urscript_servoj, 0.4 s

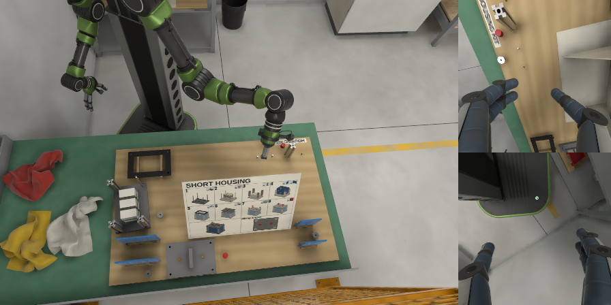R joints 1 -28 84 0 -96 -1, 128 -221 677, 0 0 -100, 100 0 0, 126, tips 0 -75 146, 12 74 147, -12 74 147. L joints 86 22 96 39 -101 122, 188 732 1047, 0 -1 -100, 97 23 0, 52, tips 0 35 146, 12 -34 147, -12 -34 146. Torso joints 731. Base. Camera 717 747 2075, -40 -12 -91, -41 91 7
servoj([0.0104, -0.4904, 1.4615, -0.0062, -1.6677, -0.0096]) # right
rq_move(0) # right
set_thumb([0.000, -0.075, 0.146]) # right
set_index([0.012, 0.074, 0.147]) # right
set_middle([-0.012, 0.074, 0.147]) # right
servoj([1.4932, 0.3913, 1.6789, 0.6787, -1.7703, 2.1231]) # left
rq_move(150) # left
set_thumb([0.000, 0.035, 0.146]) # left
set_index([0.012, -0.034, 0.147]) # left
set_middle([-0.012, -0.034, 0.146]) # left
set_torso([0.731])
set_base([0.000, 0.000, 0.0000])

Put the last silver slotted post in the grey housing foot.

servoj([0.0116, -0.4902, 1.4611, -0.0071, -1.6676, -0.0104]) # right
servoj([1.6375, 0.5404, 1.4122, 0.6368, -1.6231, 2.1105]) # left
rq_move(149) # left
set_base([0.000, 0.000, 0.0002])
